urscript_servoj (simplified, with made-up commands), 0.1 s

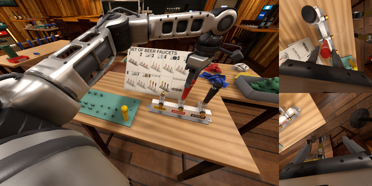R joints 120 61 -90 106 113 -111 50, 377 -281 311, 0 0 -100, 0 -100 0, 110. L joints 105 16 -94 73 103 -94 -47, 503 51 219, 0 0 -100, -97 25 0, 40. Torso joints 455. Base. Head 34 42. Camera 109 47 455, 61 42 -67, 57 -82 0
right: servoj([2.0977, 1.0640, -1.5703, 1.8568, 1.9650, -1.9318, 0.8666])
right: rq_move(0)
left: servoj([1.8258, 0.2716, -1.6338, 1.2756, 1.8052, -1.6490, -0.8166])
left: rq_move(163)
set_torso([0.455])
set_base([0.000, 0.000, 0.0000])
set_head([0.6017, 0.7346])

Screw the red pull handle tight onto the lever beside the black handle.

right: servoj([2.0965, 1.0647, -1.5709, 1.8582, 1.9641, -1.9304, 0.8666])
left: servoj([1.8365, 0.2712, -1.6529, 1.2755, 1.8205, -1.6364, -0.3396])
set_base([0.000, 0.000, -0.0001])
set_head([0.5997, 0.7334])
